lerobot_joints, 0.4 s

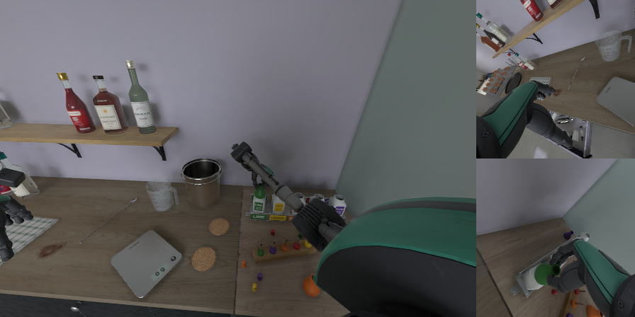R joints 40 33 -15 70 -2 -110 92, 506 -489 183, -1 0 -100, -22 -98 0, 20, tips 15 27 125, 24 62 125, 7 63 126, -10 43 56, -22 41 51. L joints 45 22 -18 97 23 -97 20, 571 207 321, 0 0 -100, -100 0 0, 96, tips 15 12 123, 21 -106 124, 4 -106 125, -13 -107 122, -28 -104 102. Torso joints 430. Base. Head -36 29. Camera 75 -53 656, 71 -51 -49, -58 -81 0
{"right_j1.pos": 39.5, "right_j2.pos": 32.9, "right_j3.pos": -15.3, "right_j4.pos": 69.7, "right_j5.pos": -2.1, "right_j6.pos": -109.9, "right_j7.pos": 91.9, "right_grip.pos": 21, "right_thumb_x.pos": 14.7, "right_thumb_y.pos": 27.0, "right_thumb_z.pos": 124.8, "right_index_x.pos": 23.8, "right_index_y.pos": 61.8, "right_index_z.pos": 125.1, "right_middle_x.pos": 6.7, "right_middle_y.pos": 62.6, "right_middle_z.pos": 125.5, "right_ring_x.pos": -10.0, "right_ring_y.pos": 42.7, "right_ring_z.pos": 56.0, "right_little_x.pos": -21.7, "right_little_y.pos": 41.4, "right_little_z.pos": 50.9, "left_j1.pos": 44.7, "left_j2.pos": 22.0, "left_j3.pos": -18.5, "left_j4.pos": 96.8, "left_j5.pos": 23.4, "left_j6.pos": -96.7, "left_j7.pos": 19.8, "left_grip.pos": 100, "left_thumb_x.pos": 15.1, "left_thumb_y.pos": 12.0, "left_thumb_z.pos": 123.1, "left_index_x.pos": 21.1, "left_index_y.pos": -105.7, "left_index_z.pos": 124.2, "left_middle_x.pos": 4.0, "left_middle_y.pos": -106.2, "left_middle_z.pos": 125.3, "left_ring_x.pos": -12.6, "left_ring_y.pos": -106.9, "left_ring_z.pos": 121.5, "left_little_x.pos": -28.1, "left_little_y.pos": -104.4, "left_little_z.pos": 102.2, "t1.pos": 430.1, "forward.pos": 0.0, "left.pos": 0.0, "turn_left.pos": 0.0, "pan.pos": -35.7, "tilt.pos": 28.9}

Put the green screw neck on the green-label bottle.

{"right_j1.pos": 31.9, "right_j2.pos": 38.3, "right_j3.pos": -14.3, "right_j4.pos": 80.4, "right_j5.pos": 3.5, "right_j6.pos": -101.9, "right_j7.pos": 79.5, "right_grip.pos": 45, "right_thumb_x.pos": 15.2, "right_thumb_y.pos": 15.6, "right_thumb_z.pos": 123.8, "right_index_x.pos": 23.8, "right_index_y.pos": 75.9, "right_index_z.pos": 125.1, "right_middle_x.pos": 6.8, "right_middle_y.pos": 77.7, "right_middle_z.pos": 124.6, "right_ring_x.pos": -10.0, "right_ring_y.pos": 40.7, "right_ring_z.pos": 60.5, "right_little_x.pos": -21.2, "right_little_y.pos": 39.4, "right_little_z.pos": 54.9, "left_j1.pos": 44.6, "left_j2.pos": 22.0, "left_j3.pos": -18.5, "left_j4.pos": 96.9, "left_j5.pos": 23.4, "left_j6.pos": -96.7, "left_j7.pos": 19.8, "left_grip.pos": 100, "left_thumb_x.pos": 15.0, "left_thumb_y.pos": 12.0, "left_thumb_z.pos": 123.1, "left_index_x.pos": 21.1, "left_index_y.pos": -105.6, "left_index_z.pos": 124.2, "left_middle_x.pos": 4.0, "left_middle_y.pos": -106.2, "left_middle_z.pos": 125.3, "left_ring_x.pos": -12.6, "left_ring_y.pos": -106.9, "left_ring_z.pos": 121.5, "left_little_x.pos": -28.2, "left_little_y.pos": -104.4, "left_little_z.pos": 102.2, "t1.pos": 430.1, "forward.pos": 0.1, "left.pos": 0.1, "turn_left.pos": 0.0, "pan.pos": -35.6, "tilt.pos": 28.9}
